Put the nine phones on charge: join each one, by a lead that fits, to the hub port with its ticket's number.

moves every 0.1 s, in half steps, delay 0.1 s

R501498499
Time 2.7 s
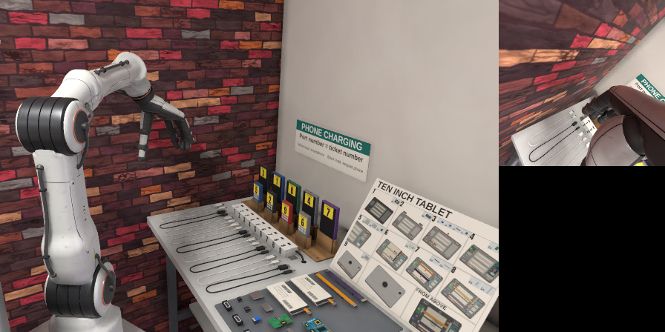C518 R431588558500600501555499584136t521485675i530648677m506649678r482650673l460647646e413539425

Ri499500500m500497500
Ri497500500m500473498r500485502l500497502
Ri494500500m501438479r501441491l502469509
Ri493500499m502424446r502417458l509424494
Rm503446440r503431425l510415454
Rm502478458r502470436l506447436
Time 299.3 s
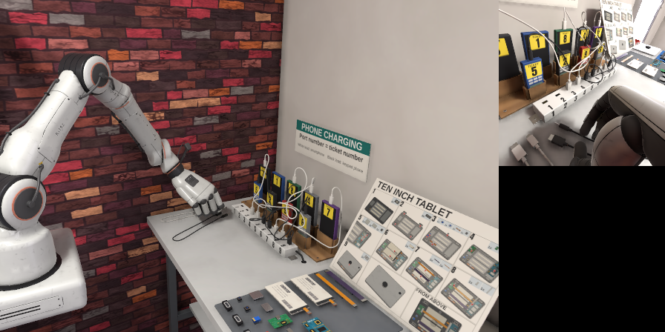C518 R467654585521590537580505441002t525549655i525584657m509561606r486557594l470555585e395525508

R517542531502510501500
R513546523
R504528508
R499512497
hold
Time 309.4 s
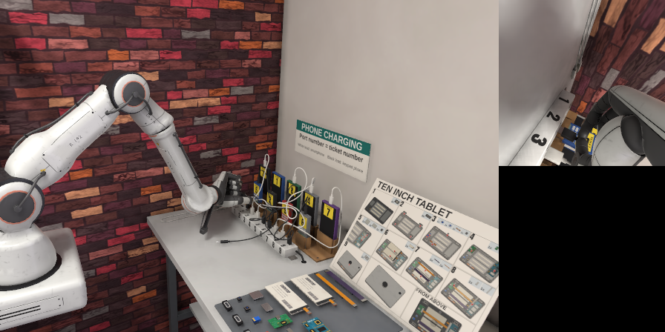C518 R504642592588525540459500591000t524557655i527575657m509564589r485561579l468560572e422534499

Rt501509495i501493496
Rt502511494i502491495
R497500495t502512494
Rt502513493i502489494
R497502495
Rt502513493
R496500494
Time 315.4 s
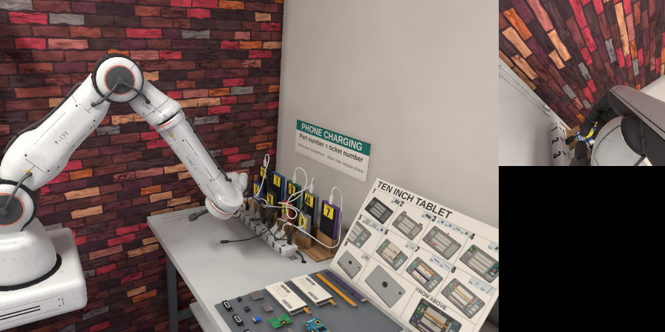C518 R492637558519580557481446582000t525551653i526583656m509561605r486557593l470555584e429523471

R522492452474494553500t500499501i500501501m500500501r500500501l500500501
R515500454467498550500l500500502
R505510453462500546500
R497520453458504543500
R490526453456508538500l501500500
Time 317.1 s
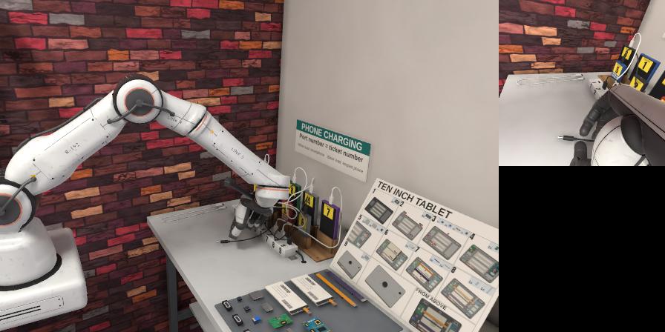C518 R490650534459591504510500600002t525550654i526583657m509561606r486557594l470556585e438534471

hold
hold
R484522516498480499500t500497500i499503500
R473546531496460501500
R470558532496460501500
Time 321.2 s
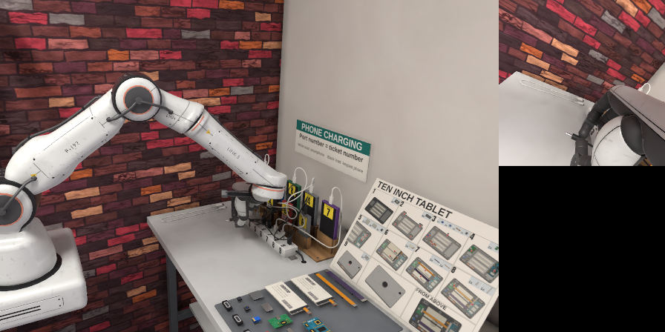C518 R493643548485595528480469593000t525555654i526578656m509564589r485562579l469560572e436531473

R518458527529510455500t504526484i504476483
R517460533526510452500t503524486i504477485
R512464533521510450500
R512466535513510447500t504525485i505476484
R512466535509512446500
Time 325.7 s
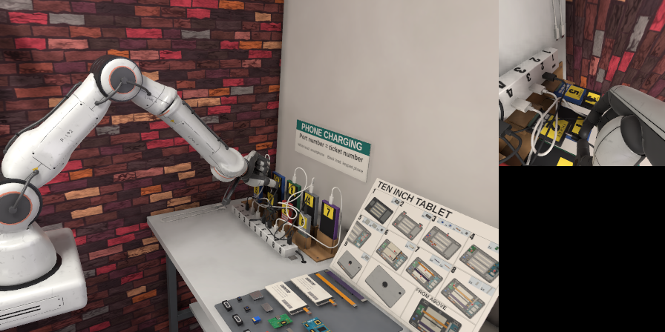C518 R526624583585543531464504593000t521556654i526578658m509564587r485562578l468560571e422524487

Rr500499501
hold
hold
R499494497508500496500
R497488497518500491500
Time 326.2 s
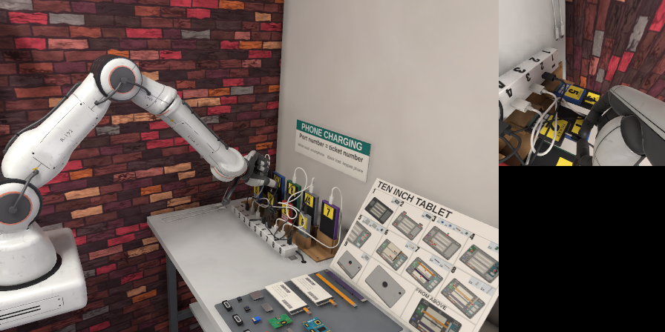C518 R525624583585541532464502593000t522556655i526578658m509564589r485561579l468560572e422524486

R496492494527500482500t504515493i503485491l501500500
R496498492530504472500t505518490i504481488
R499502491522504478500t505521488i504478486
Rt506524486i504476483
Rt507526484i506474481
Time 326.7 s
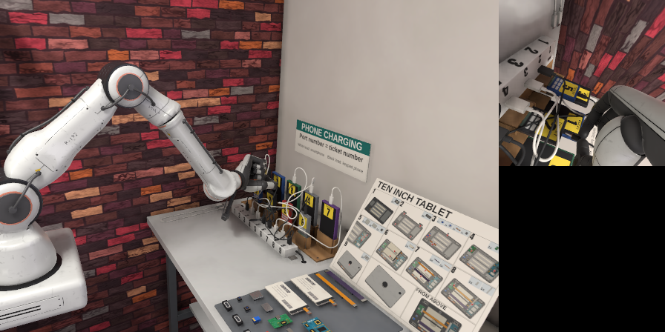C518 R525622582590522537465490593000t522556655i526578658m509564589r485561579l468560572e425528488

Rt506523487i505476484r500501499
Rt505519490i504480488m500501498r500502498l500501498
R500500500t504515492i503484490
R500504500t504513493i503485491m500500499r500500499l501500500
R500504500m500499501r500499500
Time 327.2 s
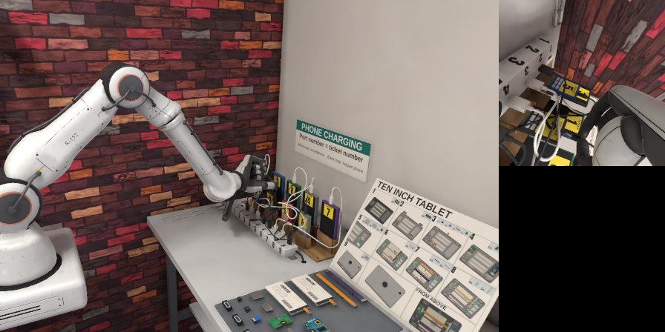C518 R525622583591521537465490593000t522556655i527578658m509565587r486563578l468561570e426529488

R499502497
R499504497
R499506497
Rm500500501r500500501l501500501
Rt503515492i501484490
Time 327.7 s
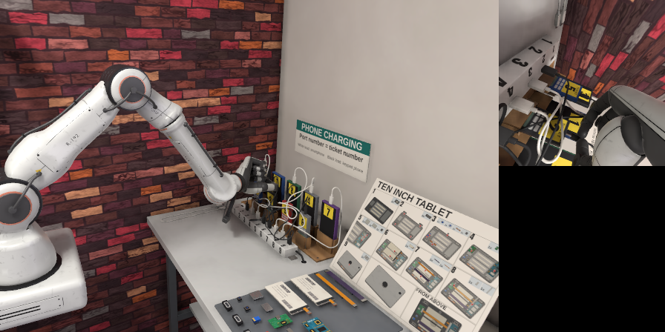C518 R525624583591521537464490593000t523556655i528578658m509564588r486562578l468560571e426530489

Rt504518491i502482489
hold
Rt505514493i503486491m500500499r500500499
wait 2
R497500497i503485491m500500501
R495502496
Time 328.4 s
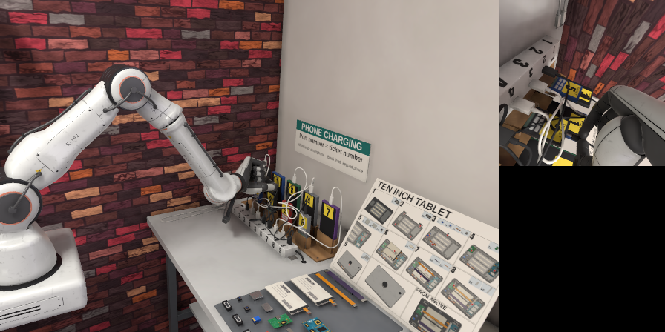C518 R525624583590521537465490593000t522556655i526578658m509564588r486562579l469560572e426530489

R495504496t505517491i504483489
R496504499t505520489i504480487
R496508499t506522487i505477485
R497512497t507525486i506475483
R497516497t507528483i505472480
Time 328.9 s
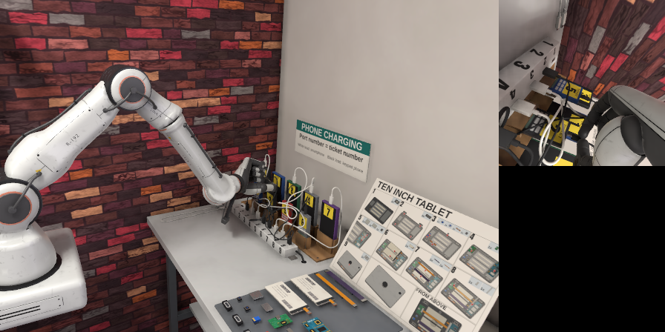C518 R525625582591521537464490593000t521556655i527578658m509564589r486562579l469560572e426530489

R499514497t508530481i507470478
R499516497
R499518497
R497522497
R497524495
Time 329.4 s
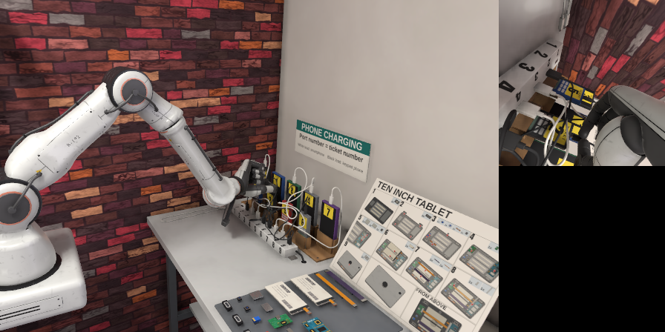C518 R525626583591520537464490593000t520557654i526578658m509564589r486562579l469560572e427531490

R497528495
R497530495
R497524497
hold
hold
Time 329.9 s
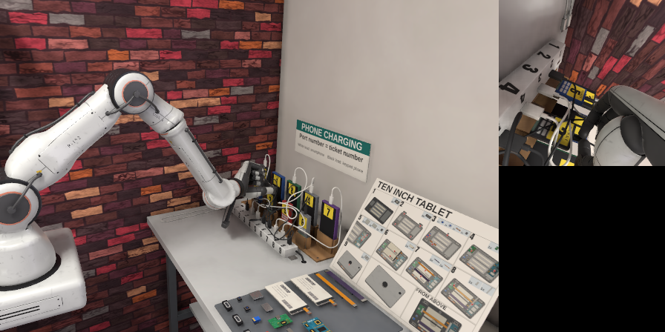C518 R525627583591520537464490593000t519557654i526578658m509564589r486562579l469560572e428532490

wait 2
R497522495
R497510497
R499498497500500500500t510529482i507470478r499500500
R501496498t508521487i505478484m500500503r500499502l501498503
Rt506504496i501495494m500499506r500497509l501498504
Rt505491500i499507498m500498510r500498509l502496509
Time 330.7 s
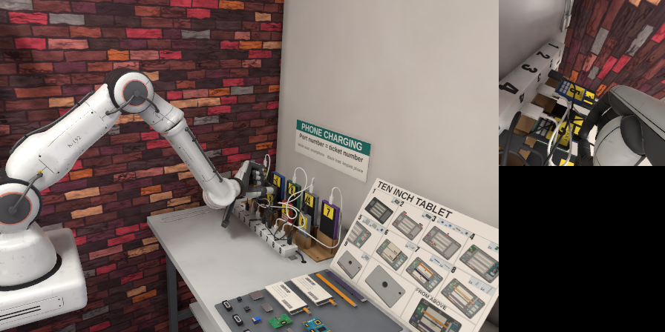C518 R525627583591521537464490593000t520556654i526578658m509564592r486560582l469558574e427532490

Rt505490501i499509499r500498506l501498509
Rt503489502i499510501r500500503
Rt500496501i499504501m500500503r500500503l500500503
Rm500500503r500500503l500500502
Ri500499500m500500503r500500503
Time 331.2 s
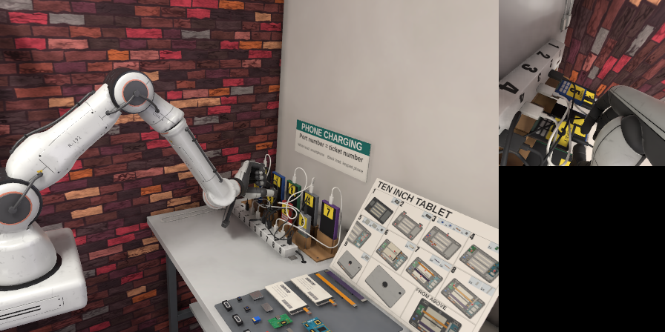C518 R525627583591520537464490593008t525545655i525588657m509562601r486559590l469556583e427532490

Rm499500503r500499502
Rm499500503r500499502
Rl501500500
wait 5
R499500497
hold
hold
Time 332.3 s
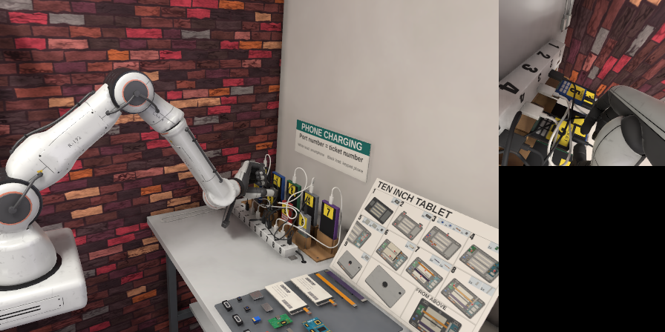C518 R525627582591520537464490593007t525546655i525588657m508561605r486557594l470556585e428532490

hold
R475484487
R448472479501500503500
R425468480505502516500
R415476483508504532500
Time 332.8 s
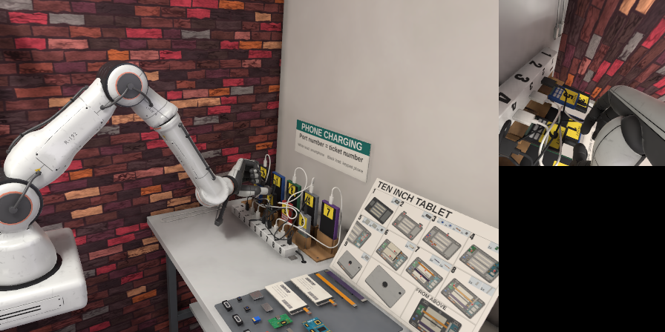C518 R515624579590524537465486593007t525546655i525588657m508561605r486557594l470556585e422525488

R416486481510506545500
R423496479512510554500
R430502475513514557500
R434504470513516557500
R437506469511518556500
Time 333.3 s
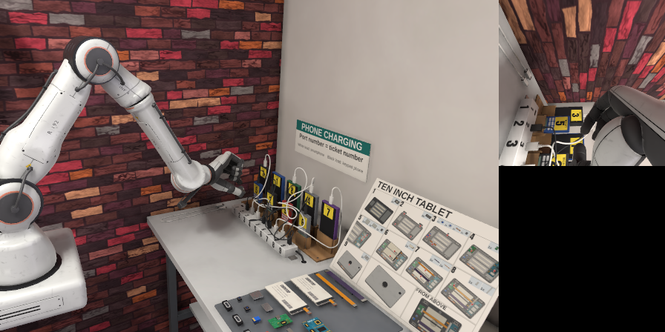C518 R496625574575556535483465592007t525546655i525588657m508561605r486557594l470556585e410514482

R438508469511520556500t500503500i500497500
R437508469512522554500t500503498i500496498
R436510471512524554500t501512495i502488494m500500497r500500497l500500497
R430516477510524554500t500501499i500498499m500500501r500499500l500499500
R425526484508522553500t501508497i502491497m500501499r500500498l500500498
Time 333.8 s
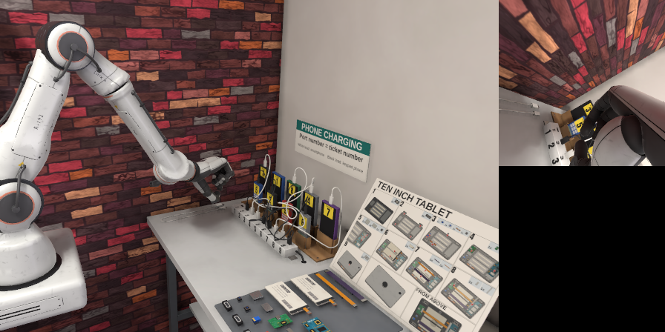C518 R477629567544584531523456587000t525554652i526581653m509561603r486557592l470556583e400507475

R420536495505522554500t499496503i499504503m500501503r500500502l500500502
R413542501503522556500t500502500i500496499m500501500r500501500l501501500
R410548506501524555500t499495503i498505503m500500502r500500502l501500502
R406550505499526554500
R404550504498528552500i500503502
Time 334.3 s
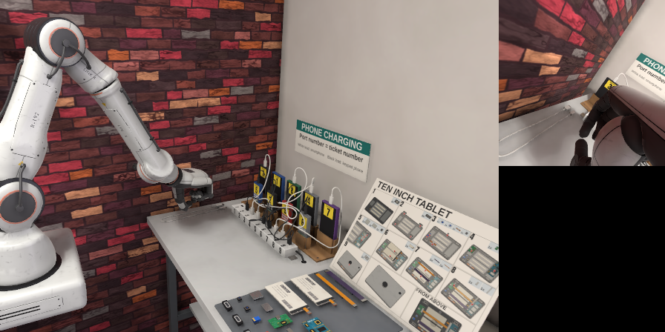C518 R452641567504595530560474576000t525552654i526582656m509562605r486557593l470556584e394505475

R406552505495528549500m499500500
R425556505495522541500t500499500
R446556503495514528500
R473536500498506514500
hold
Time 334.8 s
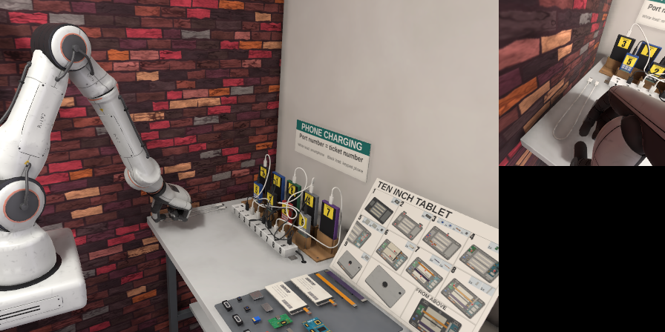C518 R430657568475593528579503562002t524550655i526583657m508562605r486557594l470555585e395508484

R501498498500500500500
hold
hold
R483502520501506498500
R468508540501512498500
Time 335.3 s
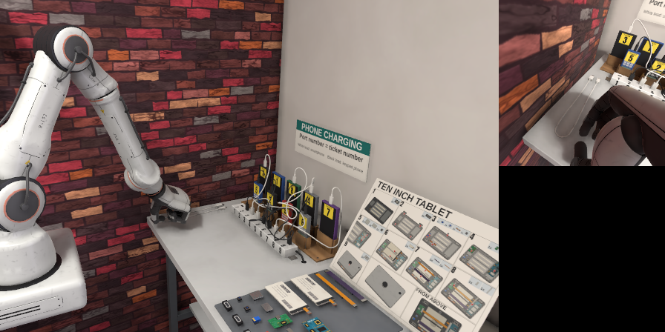C518 R430657568475593528579503561002t524550655i526583657m508562605r486557594l470555585e395508484

R467518537500512500500
R477524524500508500500
R487526513
R497520503500502500500t500502500i500497500
R501512498t500505500i501495500
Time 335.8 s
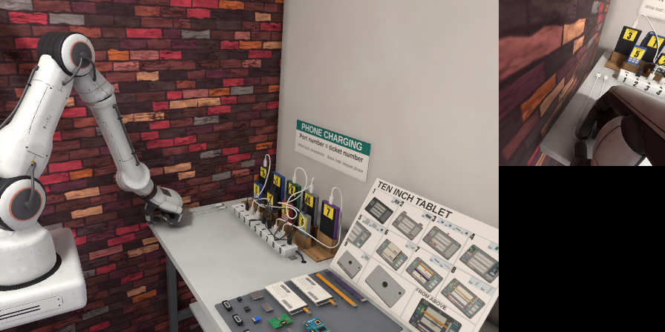C518 R424662577477593530583503555001t524550654i526583656m508562605r486557594l470555585e392512492

hold
R497506495500500500500i500496500
Rt500503501i500496501
Ri499496501m501500500
Rt500503501
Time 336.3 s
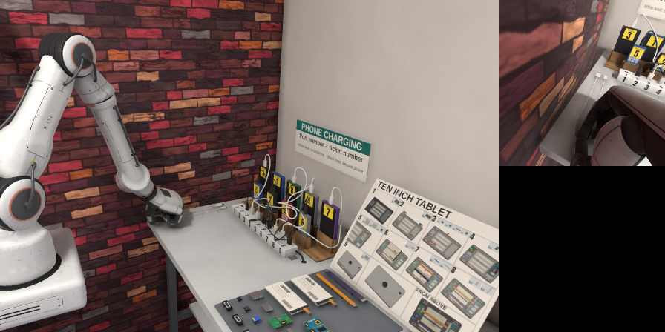C518 R424663577478593530584502555000t525556654i527576657m508562605r486557594l470555585e392513493

Rt499503500
Rt499500499i500498499l500500499
Rt500503498i501495498m500500497r500500497l500500497
Rt500506497i501493496m500500495r500500496l501500496
Ri501493497r500500496l501501496
Rm500500495r500500496l501501496
Rm500500496r500500496l501501496
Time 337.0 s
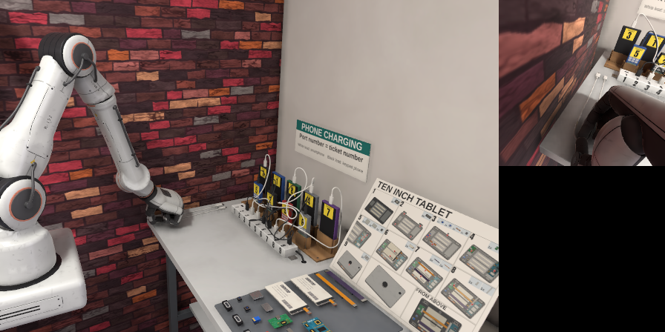C518 R424663577478593530584502555000t525557654i527574656m509562600r486557590l470556581e392513493

Rm500500496r500501496
Rm500500496r500501496l500501497
Rm500500496r499501496l500500497
R499496491m500500496r499501496l500501497
R502488488500496500500m500501496r499501497l500501497
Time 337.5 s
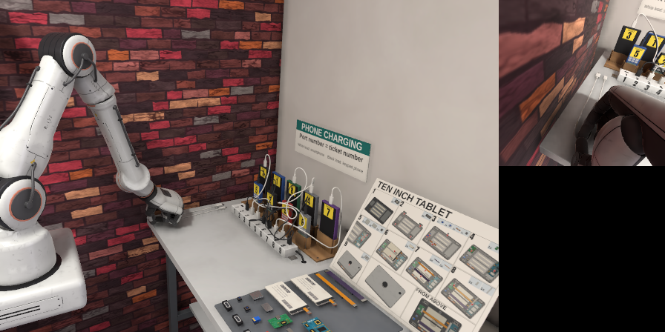C518 R424663577478593530584502555000t525557654i527574656m509562594r486558584l470557576e392513493

R516486471501488496500r500502498l500501498
R528490452502480494500t500505498i501495497m500502498r500502498l500501498
R534496442504476495500t500506498i501494497l500501499
R535498438505474497500t500507497i501493496r499502499
R535498438504474499500
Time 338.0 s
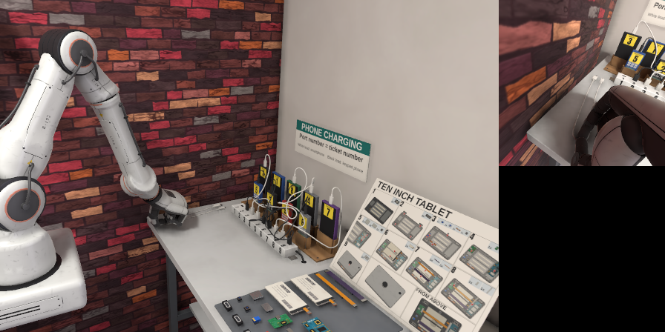C518 R430661566477593528574498567000t525557655i526574657m509564589r486560580l469559572e399510486

R535500438504474501500i502492496
R534500440503474503500
R534500440501472504500
R534498440497470503500t500508496
R534500440494468504500
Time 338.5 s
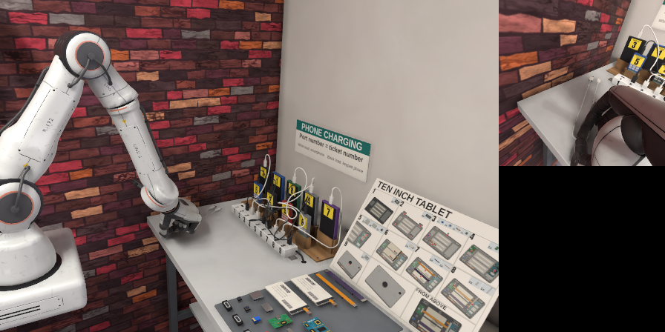C518 R438661552470592525557497582000t525557655i527574657m509564589r485561580l469559572e408511479

R531502443493466502500
R529506449491466501500
R519506466494476500500t500505497i500495496m500499502r500499502l501499502
R509502486t499499498i499503498m499499508l501498505
R499500497498496499500t499493499i498509499m499498515r501495509l501497510
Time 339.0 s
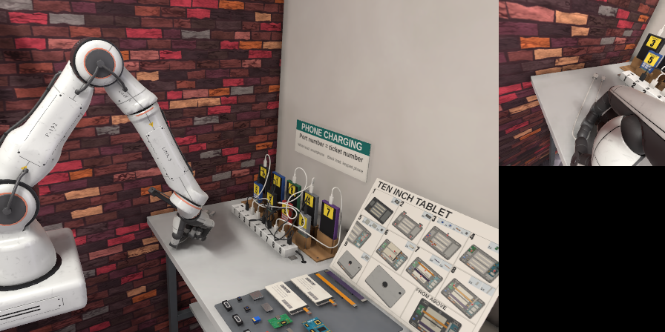C518 R446662537464593510532502595000t525557655i527574657m509563591r485560581l469559573e417515473

Rt500492500i499509500r500497511l501498506
Rt500494501l500499503
Rt500498501m500501503r500501505l500500502
Rm500500501
Rm500500501l501500502
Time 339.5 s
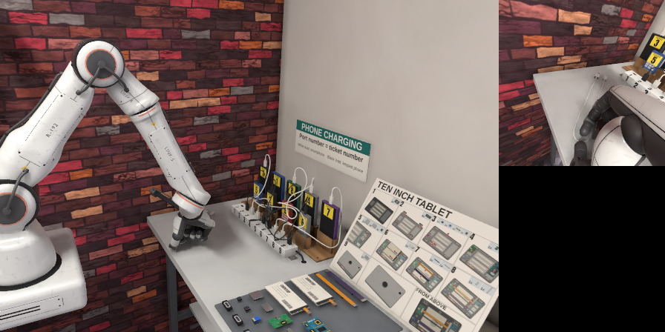C518 R446662537464593509531503595002t525550654i526584656m509562605r486557593l469556581e417515474

Rl501500502
R500496500
R500474500502504501500l500499501
R501450503504508501500
R503452516512520502500
R505472531520536504500
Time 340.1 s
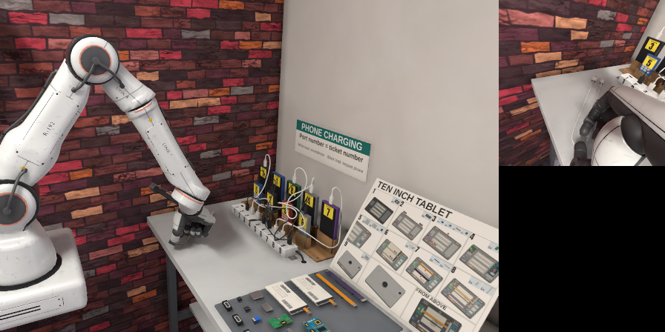C518 R447655538464592513536501593002t524550655i526584657m509562605r486557594l469555584e412511471

R507488538520544502500
R508492539517542499500
R508494539516540497500
R508494539513538494500
R507494538507534492500
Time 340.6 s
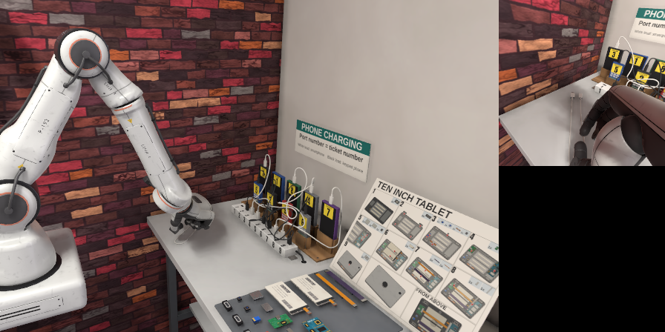C518 R449652550474588540567487573002t524550655i526584657m509562605r486557594l469555584e408510474

R506494540505532491500
R508496540503532490500
R507498538501532490500
R505498537499532489500
R505500537499532491500
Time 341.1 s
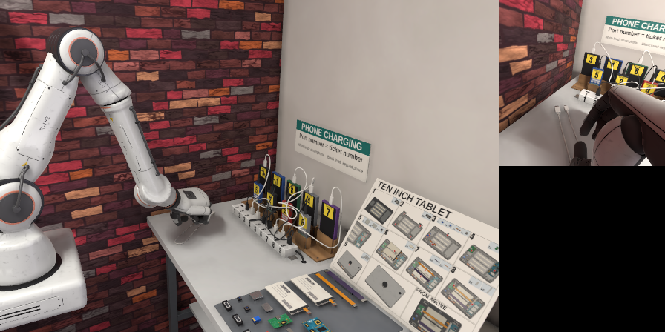C518 R453650562494588548585479549002t524550655i526584657m509562605r486557594l469555584e401510482

R503502537496532494500
R503504535495534496500
R501504534496534499500
R502506532497536503500
R501506534496536505500
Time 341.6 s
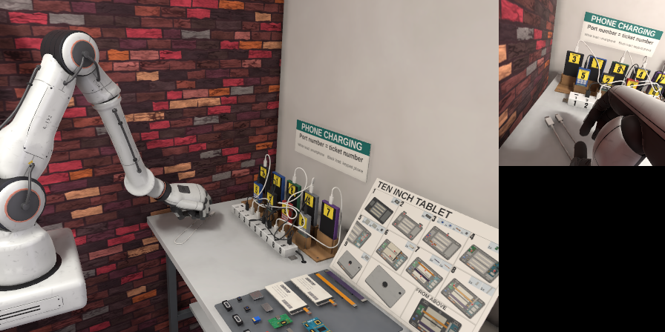C518 R455651571509589545594478525002t524550655i526584657m509562605r486557594l469555584e395511490

R503506535497538510500
R503504535499540515500
R503504535503540518500
R503506535505542523500
R503506535508542528500
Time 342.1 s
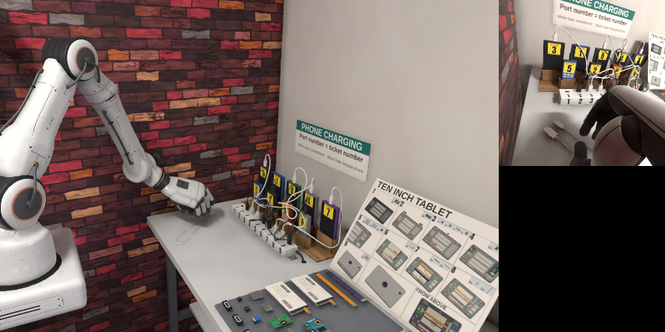C518 R457653581514590541599492485002t524550655i526584657m509562605r486557594l469555584e392517500

R501502523506528521500
R499498510503512509500
hold
hold
R510522516499504502500
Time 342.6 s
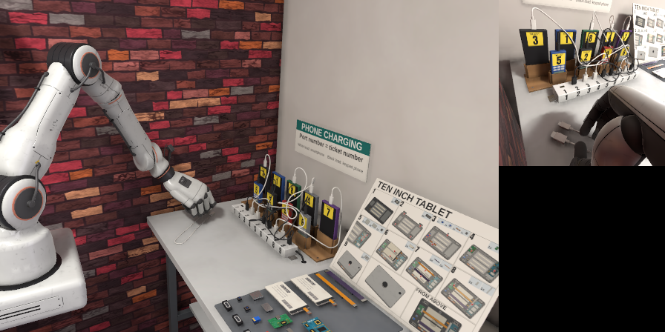C518 R457654585510590542595505468002t524550655i526584657m509562605r486557594l469555584e392518502

R517542531499510502500
R513544523
R502528507
R499510497
hold
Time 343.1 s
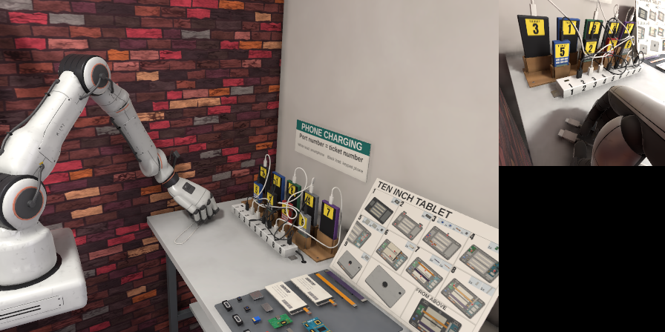C518 R459662590510591541593506464002t524550655i526584656m509562605r486557594l469555584e395526509

hold
Rt500503500i500498501
Rt500505500i500496501
Ri500496500
Rt500504500i500495500
Rt500503500i501495500
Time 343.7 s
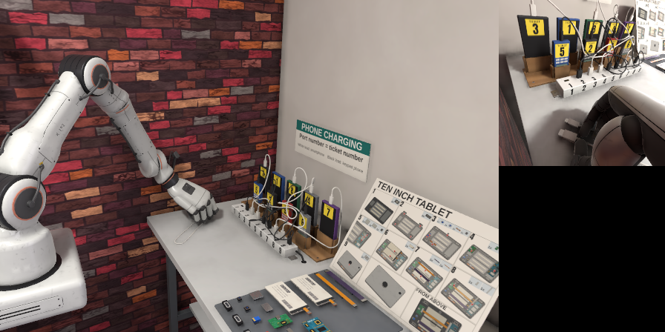C518 R459662590511590541593505464000t524554655i526581657m509562605r486557594l469555584e395526510

Rt500503500
Rt500504500i501495500
Rt500504500i500499500
Rt500503498i500496498m500500499r500500499
Rt500504497i500494497m500500496r500500496l501501497
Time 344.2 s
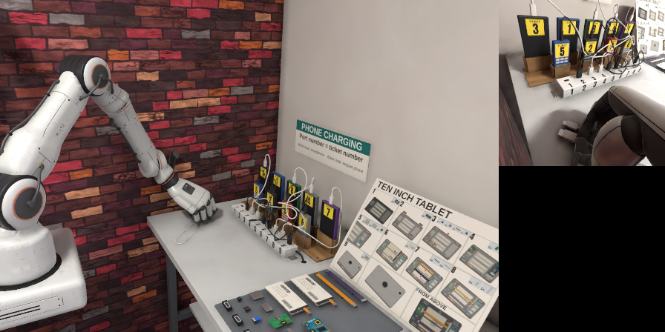C518 R459662590511590541593506464000t525557655i527577658m509562605r486557594l469555584e395526509

Rt501505497m500499495l501501496
R499492496i501494497m500500495r500500496
R499480496t501507497i501493497m500500496r500500496l500501497
R499464497m500500496r500501496l500501497
R499456497m500500496r500501496l501501497
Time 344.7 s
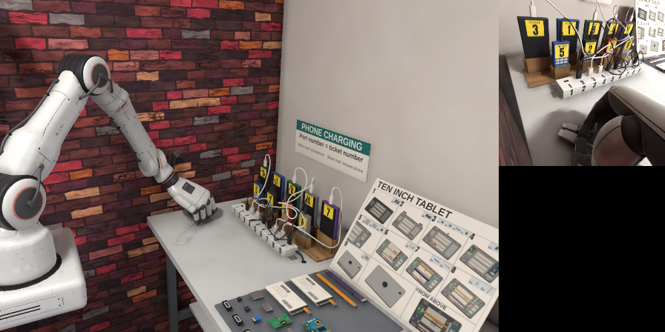C518 R459660590511590541593506464000t524556655i526576657m509562599r486557588l470557579e394524508

R499470497t501506497i501494497m500500496r500501496l501501497
R501490498m500500496r499501496l500501497
Rt501508496i501493496m500500496r499501496l500501497
Rt501507497i501494497m500501496l500501497
R499490491r500502498
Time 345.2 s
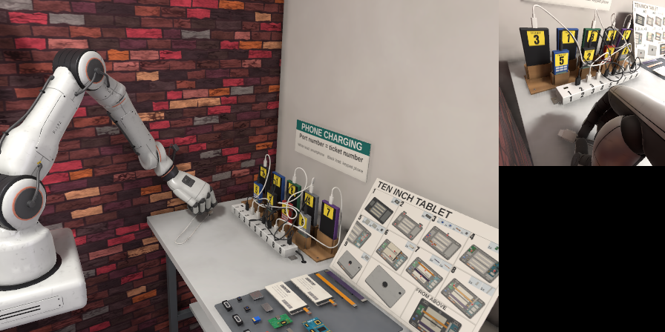C518 R459655590511590541593506464000t524556655i526575657m509562593r486559582l469558575e393522506

R500458460501502498500m500502498r500502498
R501424427501502496500
R500404411504502495500t501507496
R500402411504500495500t501509496i502492496
R497396425506500494500t501510495i502491495
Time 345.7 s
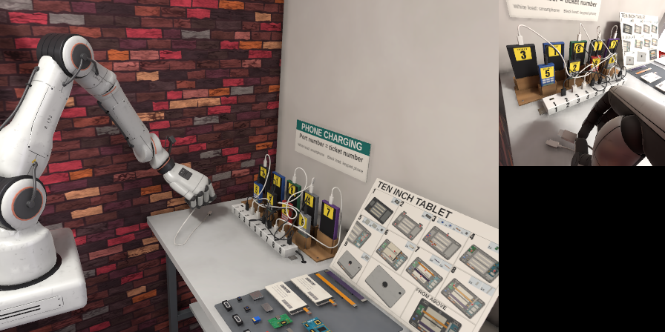C518 R459639575514589543593503463000t524557655i526576657m509564589r486560580l469559572e387508487

R495390437509498490500t502511494i502490494
R492380455513496487500t502512493i502489493
R489376469515494486500t502513493i502488493
R488376486516492484500
R487374494514490482500
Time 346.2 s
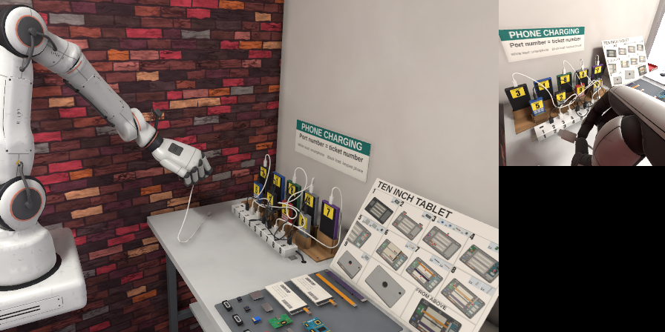C518 R458611563520583552594498466000t524557656i527575657m509564589r486560580l469559572e377499463

R490374499509486478500
R493374502505480472500
R496374505501476465500
R499376508495474458500
R500382513488474452500
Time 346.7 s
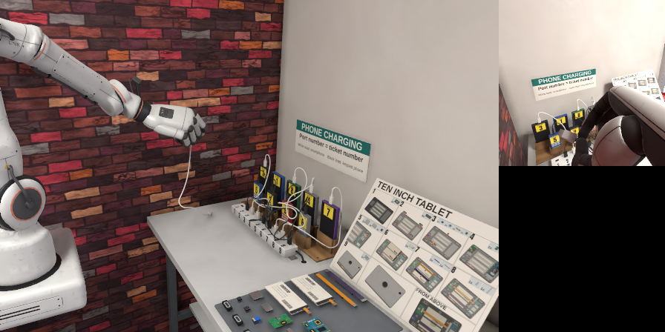C518 R456577564530573562595478480000t524557656i526575657m509564589r486560580l469559572e367498441

R501390515485476449500
R502408513481478450500
R502424513477478448500
R502440513474480450500
R500450513472482451500
